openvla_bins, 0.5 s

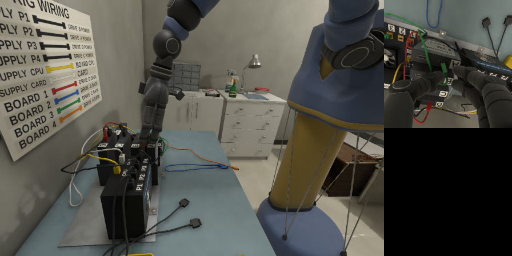R -141 20 535, -28 92 28, 32 37 -87, 14, tips 0 -19 177, 15 18 178, -15 18 178. Base. Camera 1231, 7 -91 -41

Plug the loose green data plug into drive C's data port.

125 130 127 132 163 150 24 128 128 128 128 128 128 128 128 128 128 128 128
